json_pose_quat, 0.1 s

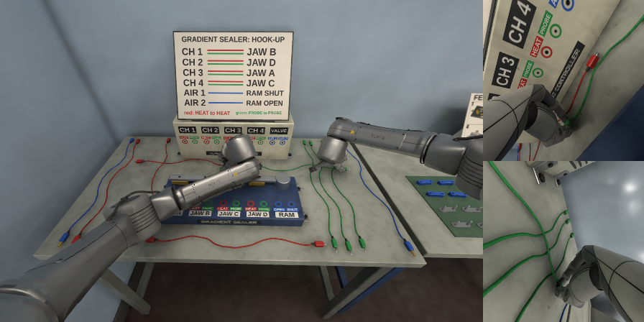R 737 -414 17, -5 -64 -77, 100 -6 -1, 0, tips 17 41 134, 17 62 136, 7 47 76, -11 44 68. L 733 71 20, 3 45 -89, -100 6 0, 0, tips 17 -41 134, 19 -63 135, 7 -47 77, -11 -43 69. Base. Head 0 41. Camera 141 -2 584, 75 0 -66, 0 -100 0
{"right": {"position": [0.737, -0.414, 0.017], "rotation": [0.232, 0.685, 0.643, -0.252], "gripper": 0.000, "thumb": [0.017, 0.041, 0.134], "index": [0.017, 0.062, 0.136], "middle": [0.007, 0.047, 0.076], "ring": [-0.011, 0.044, 0.068]}, "left": {"position": [0.733, 0.071, 0.020], "rotation": [0.170, -0.668, 0.706, 0.160], "gripper": 0.000, "thumb": [0.017, -0.041, 0.134], "index": [0.019, -0.063, 0.135], "middle": [0.007, -0.047, 0.077], "ring": [-0.011, -0.043, 0.069]}, "base": [0.000, 0.000, 0.000], "head": [-0.001, 0.721]}

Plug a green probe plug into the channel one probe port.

{"right": {"position": [0.735, -0.405, 0.038], "rotation": [0.231, 0.684, 0.645, -0.250], "thumb": [0.021, 0.077, 0.115], "index": [0.025, 0.024, 0.114], "middle": [0.007, 0.047, 0.074], "ring": [-0.011, 0.044, 0.066]}, "left": {"position": [0.734, 0.073, 0.045], "rotation": [0.171, -0.663, 0.711, 0.160], "thumb": [0.019, -0.061, 0.126], "index": [0.021, -0.042, 0.126], "middle": [0.007, -0.047, 0.074], "ring": [-0.011, -0.043, 0.066]}}
